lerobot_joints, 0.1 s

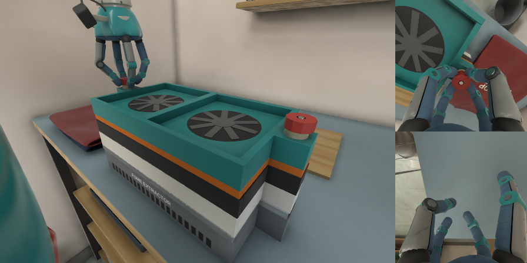R joints 87 44 -59 110 98 -101 121, 398 -115 229, 0 0 -100, 80 -61 0, 20, tips 0 -20 123, 75 0 122, 0 14 124, -32 0 123. L joints 28 116 -34 127 -72 70 -158, 299 455 167, 0 -1 -100, -99 11 0, 22, tips 0 18 122, 17 0 123, 0 -18 122, -18 0 122. Torso joints 422. Base. Head 47 27. Camera 140 67 244, 61 65 -45, 73 -68 0
{"right_j1.pos": 86.7, "right_j2.pos": 44.4, "right_j3.pos": -59.0, "right_j4.pos": 109.7, "right_j5.pos": 97.5, "right_j6.pos": -101.3, "right_j7.pos": 121.2, "right_grip.pos": 16, "right_thumb_x.pos": 0.0, "right_thumb_y.pos": -19.6, "right_thumb_z.pos": 123.2, "right_index_x.pos": 75.4, "right_index_y.pos": 0.0, "right_index_z.pos": 122.0, "right_middle_x.pos": 0.0, "right_middle_y.pos": 13.9, "right_middle_z.pos": 123.6, "right_ring_x.pos": -31.7, "right_ring_y.pos": 0.0, "right_ring_z.pos": 123.1, "left_j1.pos": 27.6, "left_j2.pos": 116.3, "left_j3.pos": -34.0, "left_j4.pos": 127.5, "left_j5.pos": -72.2, "left_j6.pos": 69.6, "left_j7.pos": -157.7, "left_grip.pos": 18, "left_thumb_x.pos": 0.0, "left_thumb_y.pos": 17.8, "left_thumb_z.pos": 121.7, "left_index_x.pos": 17.3, "left_index_y.pos": 0.0, "left_index_z.pos": 122.6, "left_middle_x.pos": 0.0, "left_middle_y.pos": -17.8, "left_middle_z.pos": 122.0, "left_ring_x.pos": -18.1, "left_ring_y.pos": 0.0, "left_ring_z.pos": 122.3, "t1.pos": 422.2, "forward.pos": 0.0, "left.pos": 0.0, "turn_left.pos": 0.0, "pan.pos": 47.0, "tilt.pos": 26.9}

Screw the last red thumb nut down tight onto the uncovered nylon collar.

{"right_j1.pos": 86.6, "right_j2.pos": 44.4, "right_j3.pos": -59.0, "right_j4.pos": 109.8, "right_j5.pos": 97.5, "right_j6.pos": -101.3, "right_j7.pos": 121.2, "right_grip.pos": 16, "right_thumb_x.pos": 0.0, "right_thumb_y.pos": -19.7, "right_thumb_z.pos": 123.1, "right_index_x.pos": 75.0, "right_index_y.pos": 0.0, "right_index_z.pos": 122.2, "right_middle_x.pos": 0.0, "right_middle_y.pos": 14.0, "right_middle_z.pos": 123.3, "right_ring_x.pos": -31.6, "right_ring_y.pos": 0.0, "right_ring_z.pos": 123.1, "left_j1.pos": 27.8, "left_j2.pos": 116.0, "left_j3.pos": -33.9, "left_j4.pos": 127.5, "left_j5.pos": -72.2, "left_j6.pos": 70.1, "left_j7.pos": -160.9, "left_grip.pos": 6, "left_thumb_x.pos": 0.0, "left_thumb_y.pos": 3.1, "left_thumb_z.pos": 113.1, "left_index_x.pos": -7.6, "left_index_y.pos": 1.0, "left_index_z.pos": 106.7, "left_middle_x.pos": 2.0, "left_middle_y.pos": 4.2, "left_middle_z.pos": 109.0, "left_ring_x.pos": 4.9, "left_ring_y.pos": 1.0, "left_ring_z.pos": 108.3, "t1.pos": 422.3, "forward.pos": 0.1, "left.pos": 0.0, "turn_left.pos": 0.0, "pan.pos": 46.8, "tilt.pos": 27.0}
